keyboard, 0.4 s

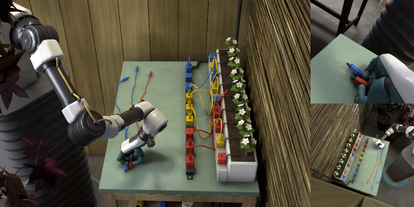R -139 1245 1081, -1 98 -19, -100 0 2, 3, tips 18 34 105, 18 62 106, 6 44 74, -10 40 65, -21 39 59. Base. Camera 1242, -2 65 76, 100 4 0

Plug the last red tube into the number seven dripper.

> thumb 0 1 0 index 0 2 0
